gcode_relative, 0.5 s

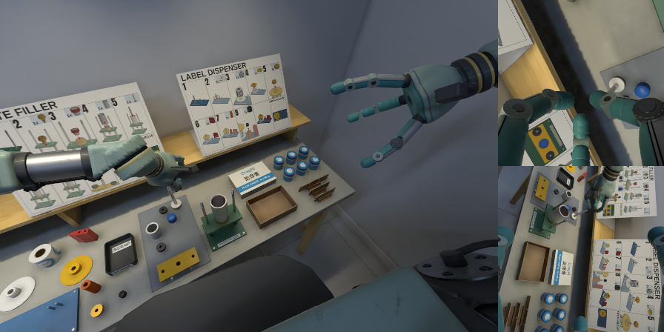R 338 -329 1272, 38 71 -60, 90 -15 40, 142, tips 0 -82 147, 71 41 147, -71 41 147. L 560 52 1021, 49 -19 -85, -87 -19 -46, 20, tips 0 19 146, 15 -9 145, -15 -9 145. Base. Camera 100 -28 1501, 64 -23 -73, -34 -94 0

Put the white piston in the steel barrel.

T1 G91 G1 X0.3 Y-0.6 Z-0.2
T2 G91 G1 X26.1 Y30.7 Z-38.1 A7.5 B17.9 C1.2 S27.9
